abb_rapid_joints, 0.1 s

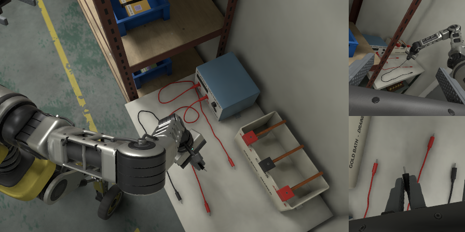R joints -4 118 -45 121 -119 57 148, 220 -569 117, -10 -52 -85, -96 26 -5, 11. L joints 23 37 0 132 -67 67 -10, 330 85 396, 8 -99 -7, -94 -9 32, 110. Torso joints 408. Base. Camera 5 -599 1027, 34 18 -92, 45 -89 -1
T_ROB_R: MoveAbsJ [-3.8,117.7,-44.9,120.9,-118.7,56.9,147.5], vmax, fine, tool0;
T_ROB_R: g_MoveTo 11.0;
T_ROB_L: MoveAbsJ [23.2,36.8,-0.4,132.2,-67.5,67.3,-9.7], vmax, fine, tool0;
T_ROB_L: g_MoveTo 110.0;
Set_torso [408.3];
Set_base [0.0,0.0,0.0];

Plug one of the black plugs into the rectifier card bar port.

T_ROB_R: MoveAbsJ [-3.5,120.6,-40.5,121.4,-117.0,55.9,138.4], vmax, fine, tool0;
T_ROB_R: g_MoveTo 0.0;
Set_base [0.2,-0.1,0.0];
